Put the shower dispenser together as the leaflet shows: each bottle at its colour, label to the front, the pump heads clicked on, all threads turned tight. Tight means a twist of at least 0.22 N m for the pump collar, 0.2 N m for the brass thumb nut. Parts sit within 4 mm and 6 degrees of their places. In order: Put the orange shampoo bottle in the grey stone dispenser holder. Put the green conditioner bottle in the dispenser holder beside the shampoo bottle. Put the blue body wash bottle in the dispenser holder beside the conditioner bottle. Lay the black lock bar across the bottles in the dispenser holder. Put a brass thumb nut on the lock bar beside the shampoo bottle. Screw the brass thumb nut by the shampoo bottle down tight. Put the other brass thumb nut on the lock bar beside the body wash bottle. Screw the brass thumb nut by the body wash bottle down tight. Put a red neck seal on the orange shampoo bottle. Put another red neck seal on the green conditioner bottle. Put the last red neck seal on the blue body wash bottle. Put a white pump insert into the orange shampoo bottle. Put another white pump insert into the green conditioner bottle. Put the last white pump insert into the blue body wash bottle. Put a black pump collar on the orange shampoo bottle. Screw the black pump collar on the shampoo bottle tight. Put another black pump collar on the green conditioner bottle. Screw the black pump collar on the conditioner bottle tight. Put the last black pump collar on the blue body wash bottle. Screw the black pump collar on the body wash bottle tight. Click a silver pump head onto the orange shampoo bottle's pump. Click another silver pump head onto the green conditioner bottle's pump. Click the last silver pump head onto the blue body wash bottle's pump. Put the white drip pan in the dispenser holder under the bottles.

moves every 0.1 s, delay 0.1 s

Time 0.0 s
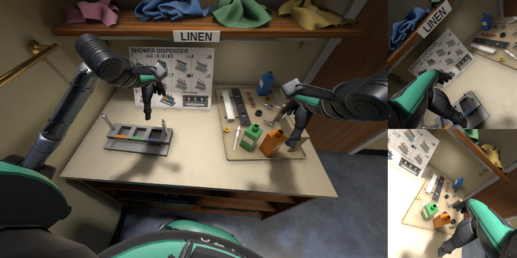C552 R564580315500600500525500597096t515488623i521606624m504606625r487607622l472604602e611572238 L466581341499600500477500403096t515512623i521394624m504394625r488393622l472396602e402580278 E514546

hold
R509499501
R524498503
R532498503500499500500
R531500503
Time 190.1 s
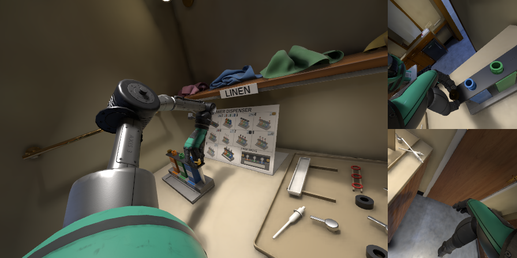C516 R592587208500600500592500540096t515488623i521606624m504606625r487607622l472604602e554583127 L482574387499600500578501563024t514474625i523435625m506435625r490460566l479461559e463503333 E567509

Lt501491498i500502499m500501499r500500498l500500498
Lt501489498i500503499m500502499r500500497
Li499504499l500500497
L500500500500500500500t501490498i499506499m500503499r500500497
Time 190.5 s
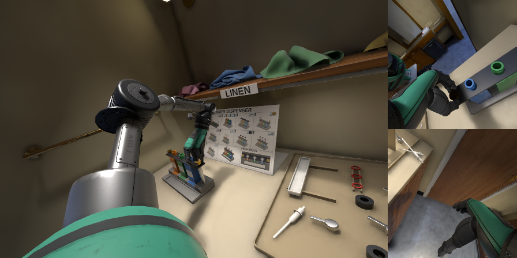C516 R592587208500600500592500540096t515488623i521606624m504606625r487607622l472604602e554583127 L482574388500600501578500562020t515471624i524435625m506436625r491460564l479461558e463503333 E567509

Lt501489497m500504498r500500497l501499498
Lt501488497i499507498m500505498l501499498
Lt501487497i499508498r499500497l500499498
hold
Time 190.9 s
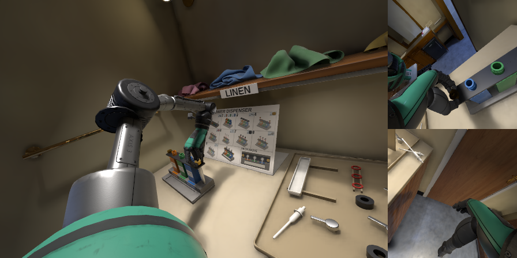C516 R592586208500600500592500540096t515488623i521606624m504606625r487607622l472604602e554583127 L482574388499600501578500563019t515470624i524436625m506436624r490460560l479459554e463502333 E567509

L499501500t500494498i499504499m500503499r500500499
L498501500499501499500t500501500i500499500m500499500r501500502l501500501
Lt500501500
L499502500499500500500t500501500i500497500m500498500r500500501
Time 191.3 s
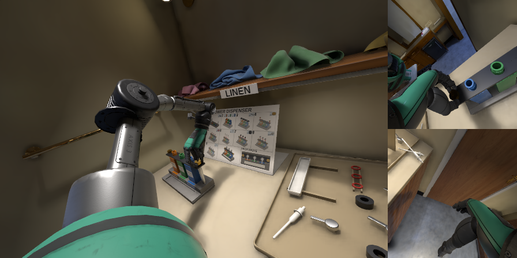C516 R592586208500600500592500540096t515488623i521606624m504606625r487607622l472604602e554583127 L482574388500600501579499562022t515472624i524436625m506436625r491460561l479459555e463503333 E567509

Lt500502500i500497500m500497500
Lt500503500i500495500m500496500
Lt500506500i500494500m500495500r500500502l500500502
Lt500507500i500494500l500502503
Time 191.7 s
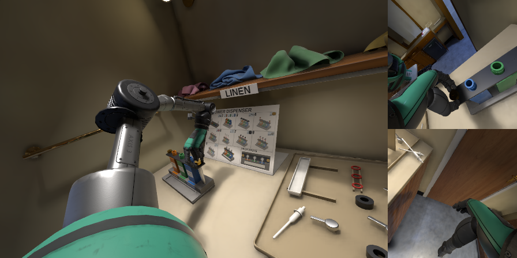C516 R592587208500600500592500540096t515488623i521606624m504606625r487607622l472604602e554583127 L482574388500600500578500562030t515475624i524431625m506430625r491460562l479460556e463503333 E567509

Li500495501m500498501
Lt500502500i500495501m500499501r499500502l500501502
Lt500499500l500500502
Lr500500502
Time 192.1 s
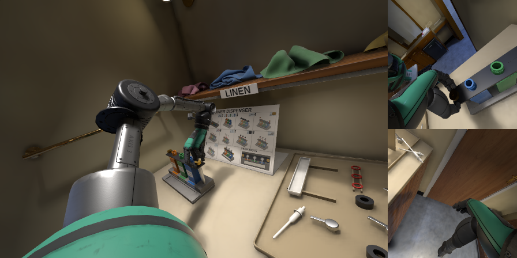C516 R592587208500600500592500540096t515488623i521606624m504606625r487607622l472604602e554583127 L482574388500600500578500562035t515479624i523427625m506430625r490460564l479461559e463503333 E567509

Li501500500r500500502
Li500502500m500498500
Li500503500m500498501
hold
Lm500498501
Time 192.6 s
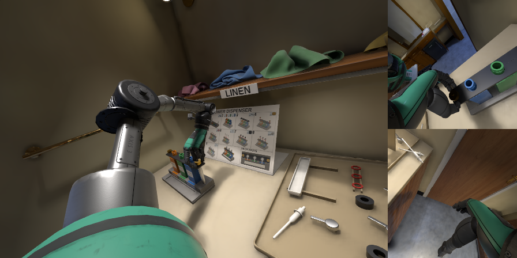C516 R592586208500600500592500540096t515488623i521606624m504606625r487607622l472604602e554583127 L482574387500600500578500562034t515478624i524429626m506430625r490460566l479461559e463503333 E567509

Lm500497501
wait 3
L500501501501500500500t500498500i500503500m500500501
L500502501t500496500i500505500m500504501
L499503501i500506500
L499504501t500496500i500500499m500505500
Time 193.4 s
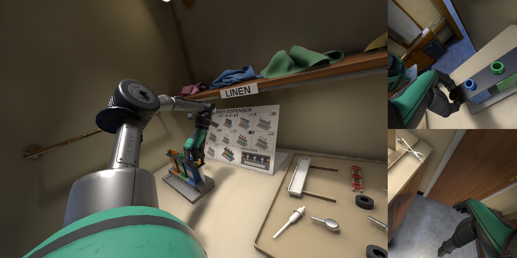C516 R592587208500600500592500540096t515488623i521606624m504606625r487607622l472604602e554583127 L482574388499600500578500562028t515475624i524431626m506432625r490460566l479461559e463503334 E567509

Lt500496500m500505500
Lm500505500
L500504501t501496500
Lt501496500i500499500m500499500
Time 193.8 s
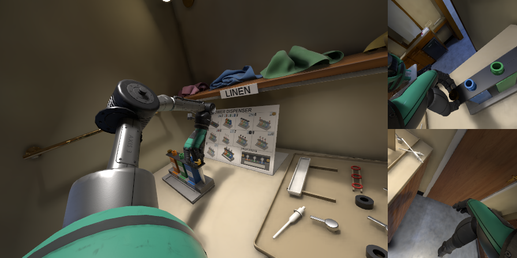C516 R592587208500600500592500540096t515488623i521606624m504606625r487607622l472604602e554583127 L482574388500600501578499562025t515473624i524429625m506436625r490460566l479461559e463503334 E567509

L500501501i500501500m500501499r500500499
Lt501496499m500502499r500500497l500500498
Lm500504499
L499501500r500500497l501500497
L500500500r500499498l501499498
Lr500499498
